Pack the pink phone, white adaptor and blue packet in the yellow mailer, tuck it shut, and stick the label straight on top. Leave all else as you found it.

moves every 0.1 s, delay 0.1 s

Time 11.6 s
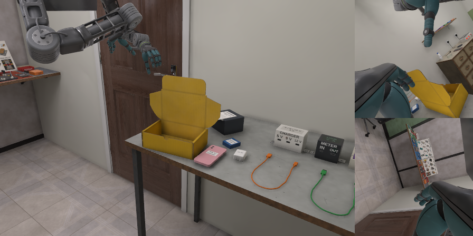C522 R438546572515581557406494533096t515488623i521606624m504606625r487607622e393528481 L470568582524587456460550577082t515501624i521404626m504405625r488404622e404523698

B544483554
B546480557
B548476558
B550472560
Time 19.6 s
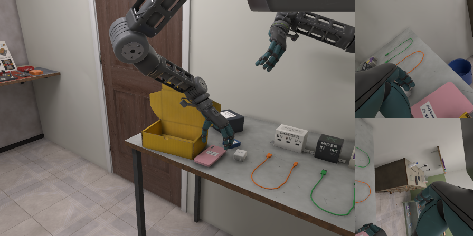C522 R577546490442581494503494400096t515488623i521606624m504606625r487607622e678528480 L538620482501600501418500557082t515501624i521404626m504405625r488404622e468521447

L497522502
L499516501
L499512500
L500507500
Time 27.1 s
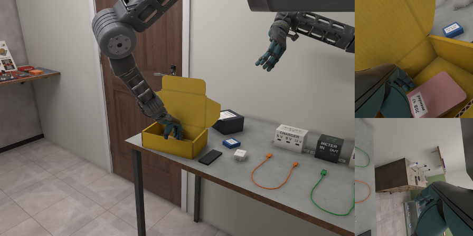C522 R577546490442581494503494400096t515488623i521606624m504606625r487607622e678528480 L496631507500600500440500420083t515503624i521405626m504405626r488404622e461515434

Lm500499500
L500499500
hold
L500498500
L500493500
L500486500
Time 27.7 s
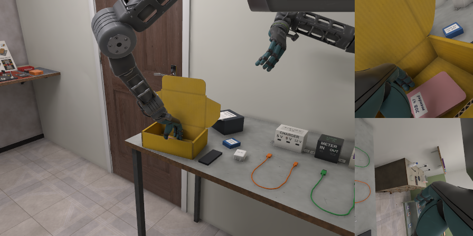C522 R577546490442581494503494400096t515488623i521606624m504606625r487607622e678528480 L496631507500600500440500420084t515503624i521404626m504404626r488403622e461515434

L499477500
L499470500
L499465498
L499463496
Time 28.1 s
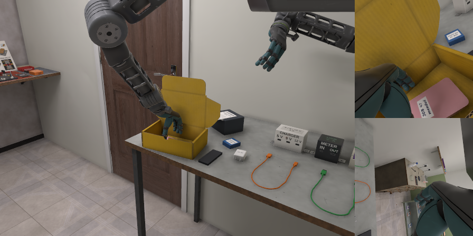C522 R577546490442581494503494400096t515488623i521606624m504606625r487607622e678528480 L496622507500600500440500420084t515503624i521404626m504403626r488403622e455507435

L498462493
L498464493
L499478495
L500492498
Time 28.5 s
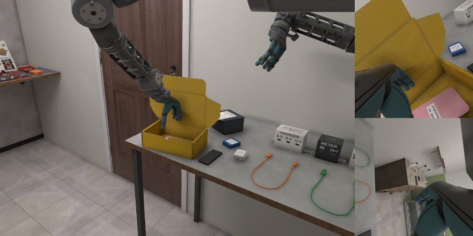C522 R577546490442581494503494400096t515488623i521606624m504606625r487607622e678528480 L495606505500600500440500420084t515503624i521404626m504403626r488403622e449495431

hold
hold
hold
hold
L506500493502508501500t500489500i500510500m500511500r500511500
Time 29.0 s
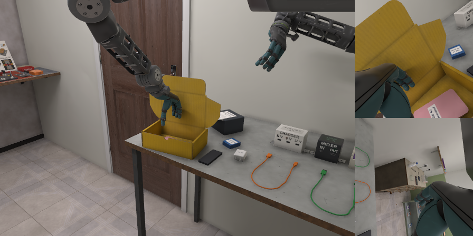C522 R577546490442581494503494400096t515488623i521606624m504606625r487607622e678528480 L495604504500600500440500420084t515503624i521404626m504403626r488403622e448493431

L512500485504516503500
L518499479506521503500t500497500i500501500m500500499r500504500
L523498475507523503500t500494500i500501500m500501500r500502500
L528497472508524502500t500498500i500502500m500503500
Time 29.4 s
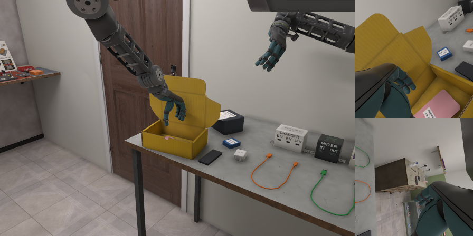C522 R577546490442581494503494400096t515488623i521606624m504606625r487607622e678528480 L498604501498600504429501430066t515493625i521412626m504413626r488413622e447490432

L533497470508525502500i500502499
L537497470509526502500i500502500
L541498472511527502500t500495500
L544500473511527501500t501488499i500505500m500503499
